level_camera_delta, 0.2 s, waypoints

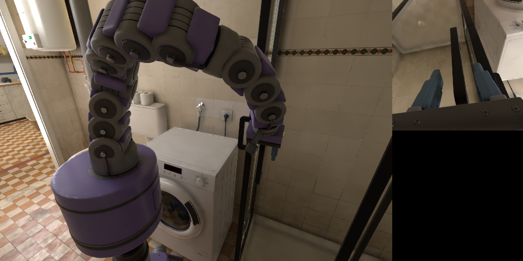R 216 306 509, 21 90 38, -88 0 48, 54. Base. Camera 1452, -1 40 92, 100 2 0

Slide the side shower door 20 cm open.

R499500500500500500465 B500500500
